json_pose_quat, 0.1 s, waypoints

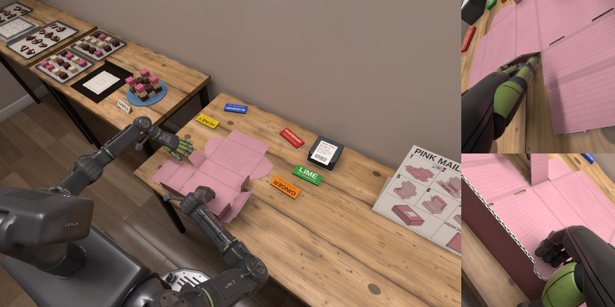R 412 51 818, -7 4 -100, 94 35 -5, 67, tips 15 2 124, 20 85 124, 3 83 123, -13 82 121, -28 84 109. L 551 324 822, 7 7 -100, -32 95 5, 29, tips 56 -104 74, 26 -142 99, 2 -155 99, -18 -145 97, -40 -123 85. Base. Camera 97 -395 1842, 47 38 -80, 55 -83 -8
{"right": {"position": [0.412, 0.051, 0.818], "rotation": [0.037, -0.572, -0.819, 0.004], "gripper": 0.067, "thumb": [0.015, 0.002, 0.124], "index": [0.020, 0.085, 0.124], "middle": [0.003, 0.083, 0.123], "ring": [-0.013, 0.082, 0.121], "little": [-0.028, 0.084, 0.109]}, "left": {"position": [0.551, 0.324, 0.822], "rotation": [0.040, -0.162, 0.986, 0.030], "gripper": 0.029, "thumb": [0.056, -0.104, 0.074], "index": [0.026, -0.142, 0.099], "middle": [0.002, -0.155, 0.099], "ring": [-0.018, -0.145, 0.097], "little": [-0.040, -0.123, 0.085]}, "base": [0.000, 0.000, 0.000]}

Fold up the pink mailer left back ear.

{"right": {"position": [0.406, 0.047, 0.798], "rotation": [0.050, -0.574, -0.817, 0.034], "gripper": 0.069, "thumb": [0.015, 0.003, 0.125], "index": [0.021, 0.088, 0.125], "middle": [0.004, 0.084, 0.125]}, "left": {"position": [0.555, 0.295, 0.835], "rotation": [0.035, -0.126, 0.990, 0.056], "gripper": 0.030, "index": [0.026, -0.143, 0.097], "middle": [0.003, -0.155, 0.100], "little": [-0.040, -0.122, 0.086]}}
